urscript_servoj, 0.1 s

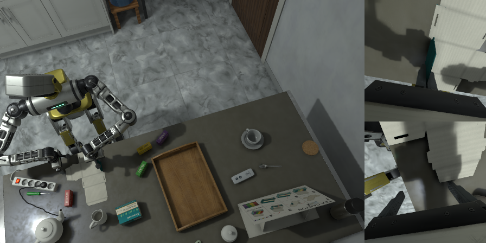R joints 67 46 -90 126 68 -88 -5, 309 -149 15, -3 -3 -100, 100 -7 -3, 110. L joints 77 30 -89 105 82 -89 69, 389 84 52, -8 1 -100, -9 -100 0, 1. Torso joints 335. Base. Camera 1165 413 1784, -42 13 -90, 37 93 -4
servoj([1.1614, 0.8059, -1.5724, 2.2066, 1.1888, -1.5348, -0.0854]) # right
rq_move(1) # right
servoj([1.3391, 0.5257, -1.5546, 1.8261, 1.4232, -1.5539, 1.2097]) # left
rq_move(253) # left
set_torso([0.335])
set_base([0.000, 0.000, 0.0000])

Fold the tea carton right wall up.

servoj([1.1712, 0.7891, -1.5706, 2.2012, 1.1999, -1.5409, -0.1214]) # right
rq_move(255) # left
set_base([0.000, 0.000, -0.0001])
